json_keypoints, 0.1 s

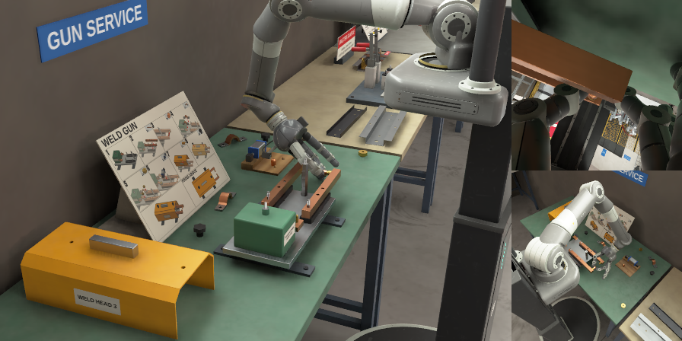R 359 56 73, -78 8 -62, 16 -93 -34, 10, tips 0 -21 176, 30 94 177, 0 13 178, -30 94 176. Base. Camera -301 1595 851, 45 -79 -42, -87 -49 0
{"arm": {"points": [453.5, 45.6, 147.1, 356.9, 69.8, 78.4, 361.9, 41.7, 68.2], "thumb": [0.0, -20.9, 175.9], "index": [30.3, 94.2, 176.9], "middle": [0.0, 12.7, 178.1], "ring": [-30.3, 94.4, 176.3]}, "base": [0.0, 0.0, 0.000]}

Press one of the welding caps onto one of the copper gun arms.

{"arm": {"points": [448.5, 45.8, 147.0, 352.8, 65.1, 76.6, 356.1, 46.6, 69.8], "thumb": [0.0, -13.9, 173.5], "index": [30.3, 94.1, 177.0], "middle": [0.0, 0.5, 172.9], "ring": [-30.3, 95.2, 176.1]}}
